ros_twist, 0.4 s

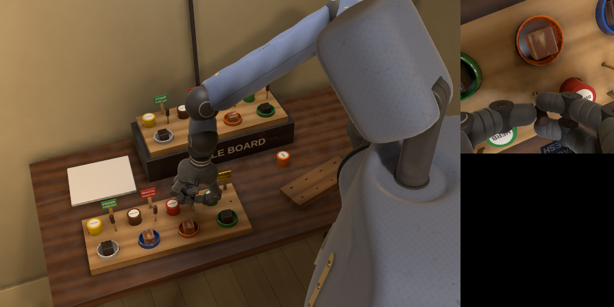R 576 -542 66, 19 -6 -98, 97 15 18, 0, tips 0 -12 158, 15 7 160, -15 7 160. Base. Camera 110 559 1298, 23 -71 -66, -96 -27 -4

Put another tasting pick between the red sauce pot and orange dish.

twist: {linear: {x: 0.002, y: 0.000, z: -0.009}, angular: {x: 0.00, y: 0.00, z: 0.00}}
gripper: {position: 0.000}
thumb: {thumb_x: 0.000, thumb_y: 0.000, thumb_z: 0.000}
index: {index_x: 0.000, index_y: 0.000, index_z: 0.000}
middle: {middle_x: 0.000, middle_y: 0.000, middle_z: 0.000}
cmd_vel: {linear: {x: 0.000, y: 0.000}, angular: {z: 0.000}}
